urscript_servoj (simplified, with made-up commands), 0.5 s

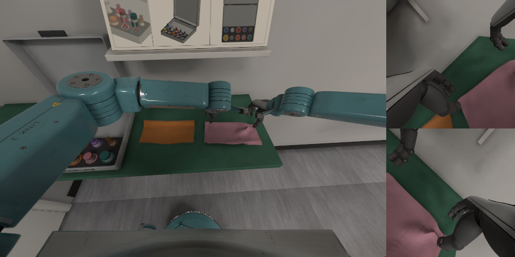R joints 103 59 -112 113 -134 52 -109, 547 -268 47, -1 0 -100, 100 4 -1, 54, tips 15 12 124, 21 81 125, 4 82 125. L joints 94 -1 -96 85 46 -84 93, 540 -76 73, 0 0 -100, -100 -4 0, 24, tips 15 -27 124, 21 -67 125, 4 -66 126. Torso joints 226. Base. Camera 176 0 490, 59 0 -81, 0 -100 0
right: servoj([1.8033, 1.0272, -1.9582, 1.9646, -2.3383, 0.9137, -1.9032])
right: rq_move(111)
right: set_thumb([0.015, 0.012, 0.124])
right: set_index([0.021, 0.081, 0.125])
right: set_middle([0.004, 0.082, 0.125])
left: servoj([1.6486, -0.0121, -1.6794, 1.4819, 0.8107, -1.4641, 1.6174])
left: rq_move(190)
left: set_thumb([0.015, -0.027, 0.124])
left: set_index([0.021, -0.067, 0.125])
left: set_middle([0.004, -0.066, 0.126])
set_torso([0.226])
set_base([0.000, 0.000, 0.0000])

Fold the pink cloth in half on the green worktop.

right: servoj([1.7811, 0.9946, -1.9561, 1.9125, -2.3557, 0.8939, -1.9018])
right: rq_move(110)
right: set_index([0.021, 0.082, 0.125])
